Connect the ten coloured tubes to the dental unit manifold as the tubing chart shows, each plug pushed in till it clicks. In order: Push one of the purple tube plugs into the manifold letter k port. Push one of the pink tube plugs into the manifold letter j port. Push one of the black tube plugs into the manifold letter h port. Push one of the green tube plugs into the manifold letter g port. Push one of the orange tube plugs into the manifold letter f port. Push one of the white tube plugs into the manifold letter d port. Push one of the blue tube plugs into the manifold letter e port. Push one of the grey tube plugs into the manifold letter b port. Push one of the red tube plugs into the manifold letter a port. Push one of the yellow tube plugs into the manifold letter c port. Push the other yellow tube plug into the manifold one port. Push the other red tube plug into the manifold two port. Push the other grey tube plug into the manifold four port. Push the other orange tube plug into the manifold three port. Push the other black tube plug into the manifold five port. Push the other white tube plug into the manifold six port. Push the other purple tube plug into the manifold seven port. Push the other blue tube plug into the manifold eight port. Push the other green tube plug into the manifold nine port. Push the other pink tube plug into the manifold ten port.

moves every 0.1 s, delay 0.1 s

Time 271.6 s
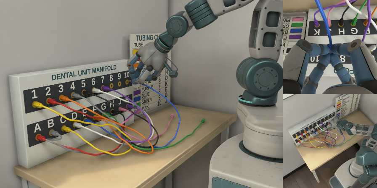C513 R489544502445571543417451475004t500486655i516500656m500509652r491500652e588469463

R477509501
R486506503
R494503502t500518490i470500480m500479486r520500486
Rt500513494i478500487m500487492r513500492
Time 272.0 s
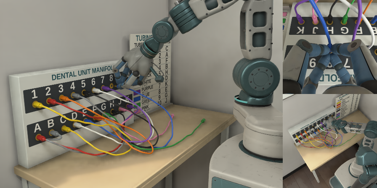C513 R481547503443571541418450472004t500486655i516500656m500509652r491500652e580469463

Rt500508497i485500492m500494497r506500497
hold
Rm500493496r507500496
R499500502i484500492m500492496
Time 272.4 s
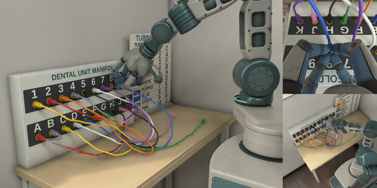C513 R480547503443571541418450472006t500485656i517500657m500510653r490500653e580469463

R496500505
R495500506
R495500505
R496499503
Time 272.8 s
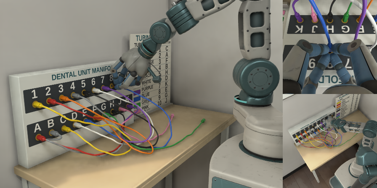C513 R479547505443571541418450472006t500485656i517500657m500510654r490500653e578469464

R496499503
R495500503
R495500503
R494498504t500511494i482500490m500490494r510500494
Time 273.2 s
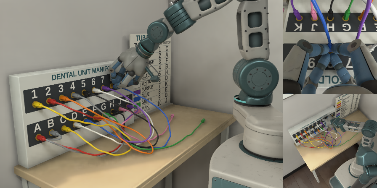C513 R477547506443571541418450472006t500485656i517500657m500510654r490500653e577469464

R492498505t500513493i478500488m500487492r513500492
R490499506t500515491i475500485m500483489r516500489
R490499507t500517490i473500483m500480487r519500487
R490499507503500504500t500519489i471500481m500478485r522500485
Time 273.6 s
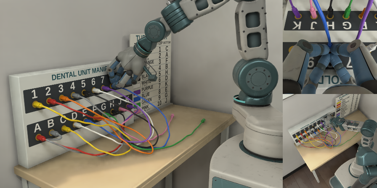C513 R476547507444572541417451473004t500486656i515500656m500509653r491500653e574470465

R492500505508500511500t500521487i468500478m500475482r525500482
R496500503509500513500
hold
hold
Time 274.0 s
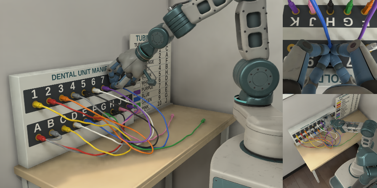C513 R475547507436562546423444468004t500486656i515500656m500509653r491500653e575470464

R494499505501500502500
hold
Ri469500478m500476482r524500483
R496499503t500514491i477500485m500485489r515500489
R499500501t500500498i495500496m500502499r498500499
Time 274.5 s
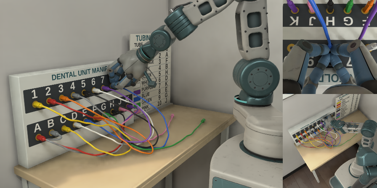C513 R475547507436561546424444468005t500485655i515500656m500509653r491500653e576470464

R500500500t500490501i509500501m500515504r485500504
R501501500t500489503i511500502m500516505r484500505
R503501498t500489503i512500502
R504499498t500493502i509500502m500513504r488500504
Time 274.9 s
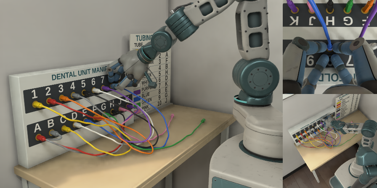C513 R476547507435560547424443468025t500475658i524500657m500519655r481500655e577470464

R507495496t500499500i503500501m500511504r489500504
R515492495t500502500i499500500m500510503r491500503
R531489496500503500500m500503501r497500501
R545487499499507500500i498500500m500498499r502500499
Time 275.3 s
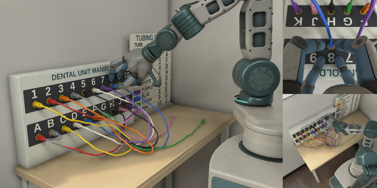C513 R483544505436560548424443469037t500474658i527500658m500530659r471500659e585469463

R556489506498514501500m500496499e545501496
R561494513498520501500r503500499e538501494
R563499517498524500500e528500493
R560504521497525500500
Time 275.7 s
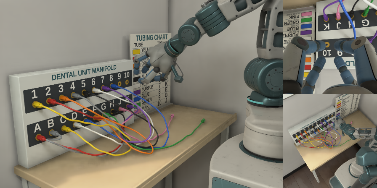C513 R511541510451561563419441494033t500474658i526500658m500526658r474500658e601469461

R559510524497527500500
R559513526497528499500e504499491
R557518527497527499500e497499489
R555522527497527499500e491500493
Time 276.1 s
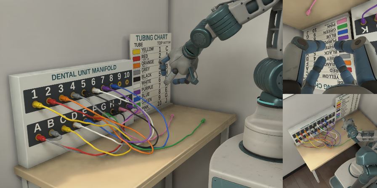C513 R533546520474564573422442524032t500474658i526500658m500526658r474500658e605469457

R552529527497527499500e481502495
R547534526496527498500e472505500
R543541523496527498500
R536548521496526498500
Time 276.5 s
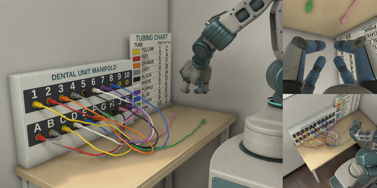C513 R556563532509568573439446558032t500474658i526500658m500526658r474500658e594471458

R526552516497525498500
R516550510497522499500
R507538504498516499500
R502524501498510499500
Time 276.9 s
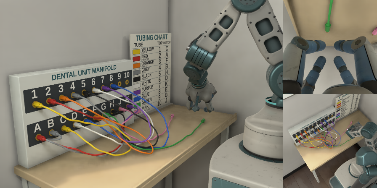C513 R563581535528570565456449574032t500474658i526500658m500526658r474500658e574479468

R500511500
R500504500
R500500500500500500500
hold
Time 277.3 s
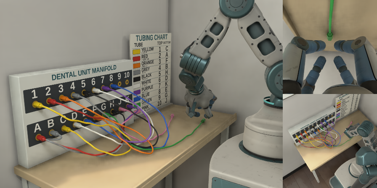C513 R563584535531571563459450576032t500474658i526500658m500526658r474500658e570481469

hold
R500500500
R500501500
R501508503
R503516506500501500500
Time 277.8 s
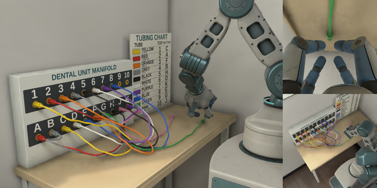C513 R563585536531571563459450576032t500474658i526500658m500526658r474500658e570482470

R503517506
R502514505t500506500i494500500m500494500r505500500
R502510503
R501506501t500506500i494500500m500494500r505500500
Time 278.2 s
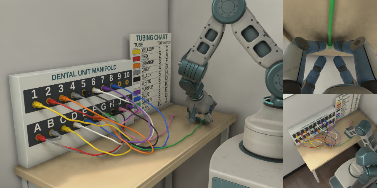C513 R565591538532571563460450577024t500479658i522500658m500522658r477500658e566485473

R500503500i496500500m500496500r505500500
R500503500t500508496i489500495m500489495r510500495
Rt500514492i480500489m500480489r519500490
Rt500515492i478500488m500480489r519500489
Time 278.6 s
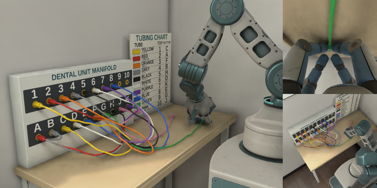C513 R564592538532571563460450577009t500483657i518500657m500511654r488500654e565486473

R500502500t500512494i481500490m500489494r511500494
R500501500t500514493i478500488m500488493r512500493
R500499500t500521488i468500479m500478484r522500485
R500496500t500523486i466500477m500476482r524500483
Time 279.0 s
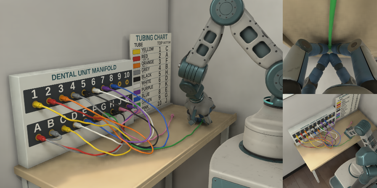C513 R564592538532571563460450577005t500484656i516500656m500508652r490500653e565486473

R500491500r524500483
R499487499
R497479496500498500500
R494470494500495500500
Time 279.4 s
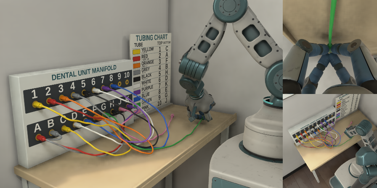C513 R564586537531571563459450576004t500485656i516500656m500508652r491500652e569482471

R490460490500491500500
R485452487500486500500
R479448483500480500500
R474449480500475499500
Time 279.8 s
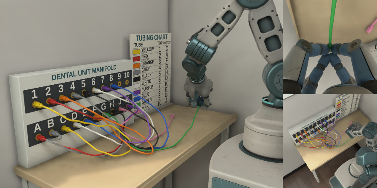C513 R557567532517571568445450566003t500486655i516500656m500508652r491500652e585472462

R468453478500471499500
R462458477500469500500
R457465476500468500500e536498492
R452470476500468500500
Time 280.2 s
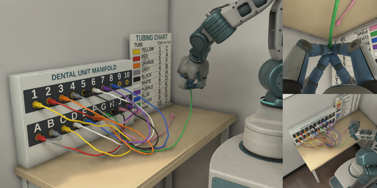C513 R541549522487571569421450536003t500486655i516500656m500508652r491500652e604469457

R448477477500468500500
R444484479500468500500
R441491482500469500500
R440496485500472501500
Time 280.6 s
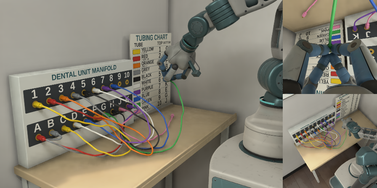C513 R518542513458571557413451498003t500486655i516500656m500508652r491500652e607469458

R441503490500476501500
R444508495500481501500
R453511500500488501500
R464512504499493501500
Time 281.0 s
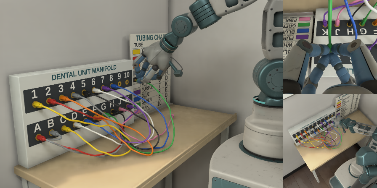C513 R494544511444571543417450475003t500486655i516500657m500508652r491500652e593469461

R476510505
R486507504500499500500
R494503502t500518490i469500480m500479486r521500486
Rt500513494i477500487m500487492r514500492
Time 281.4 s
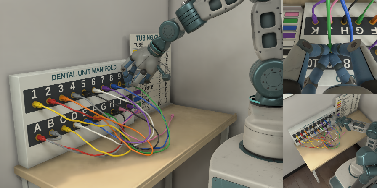C513 R487547512443571542418450472003t500486655i516500657m500508652r490500653e586470464

Rt500508497i484500492m500494497r506500497
R500501500
Ri483500491m500493496r508500496
hold
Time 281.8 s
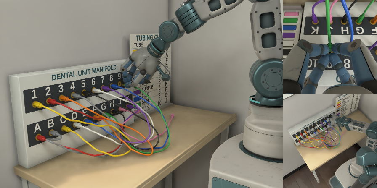C513 R487547512443571542418450472005t500485656i518500657m500509653r489500654e586470464

R499500501
R497499503
R495499506
R494500506
R495500505
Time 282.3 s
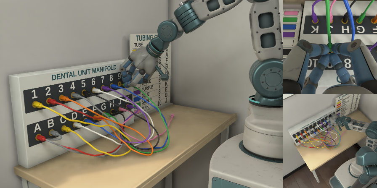C513 R486547514443571541418450472005t500485656i518500657m500509653r489500654e584470465

R496499503
R496499503
R495499503
R495499503
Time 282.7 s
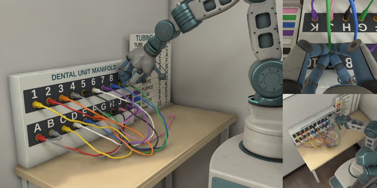C513 R484547515443571541418450472005t500485656i518500657m500509653r489500654e582471465

R493498504t500511494i481500489m500490494r510500494
R491498505t500513493i477500487m500487492r514500492
R490499506t500515491i474500484m500484489r517500489
R489499507501500503500t500517490i472500482m500481487r520500487
